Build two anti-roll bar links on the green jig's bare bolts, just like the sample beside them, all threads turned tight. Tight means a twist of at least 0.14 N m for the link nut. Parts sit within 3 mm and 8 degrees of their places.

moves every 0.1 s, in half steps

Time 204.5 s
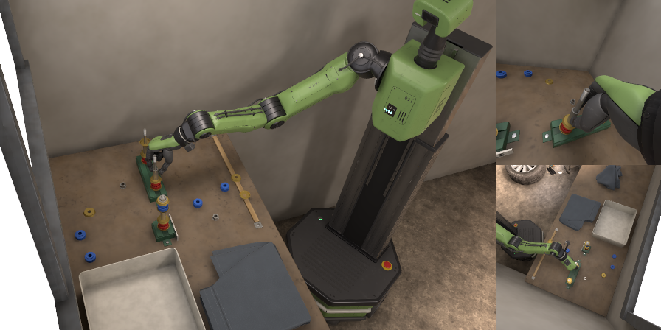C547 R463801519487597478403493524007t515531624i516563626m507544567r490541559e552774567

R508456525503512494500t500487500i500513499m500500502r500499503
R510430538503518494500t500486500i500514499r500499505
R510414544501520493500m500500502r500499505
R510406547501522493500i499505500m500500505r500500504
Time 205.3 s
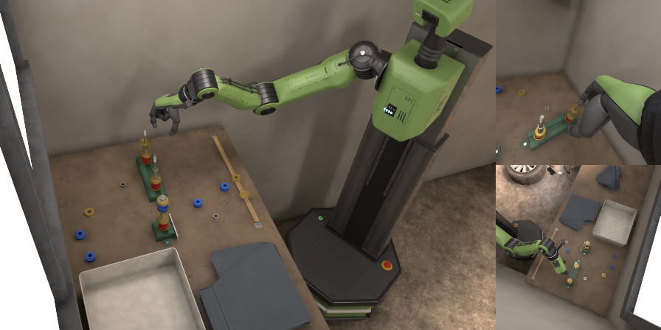C547 R467770535490598482412500548029t515516624i515577625m507544574r490540566e544763570

R503484511
R501500501
hold
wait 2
B503500503
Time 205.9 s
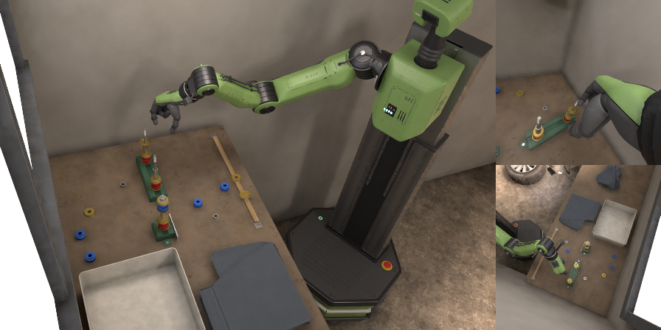C547 R467770535490598482413500549029t515516624i515577625m507544574r490540566e544762571

B511500510
B523500521
B536501534
R496504490 B547502546
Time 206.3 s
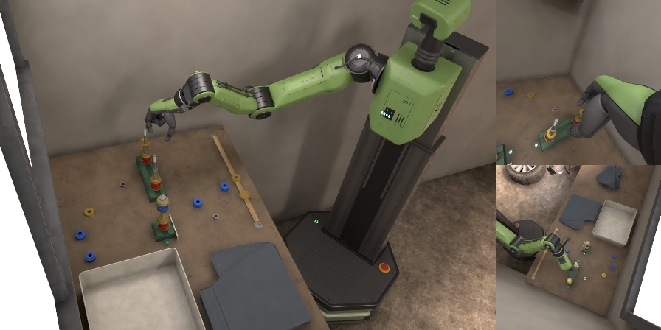C547 R464769521491598481410500544029t515516624i515577625m507544574r490540566e538762559

B556503554
R500502494 B562504558
B567504561
B569504562
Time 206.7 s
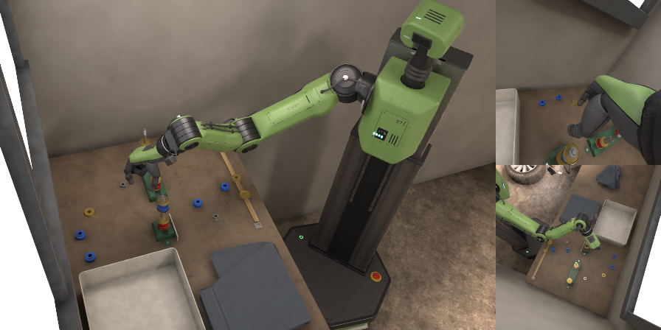C547 R459770468494598480404501529029t515516624i515577625m507544574r490540566e527762518

B568504561
B564504559
R504496501499500501500 B559504553
B551503545
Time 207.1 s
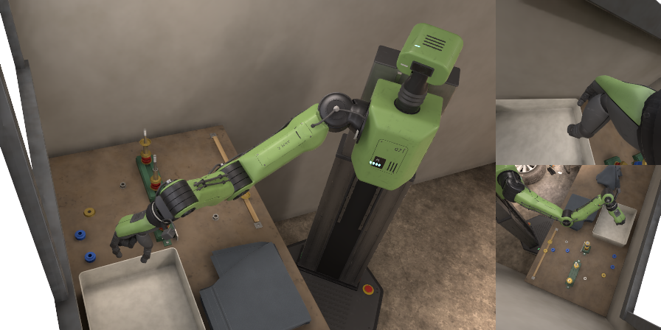C547 R463770412498598479401500512029t515516624i515577625m507544574r490540566e521762474

B542502536
R500496506500500500500 B530502525
B518501515
R500496506
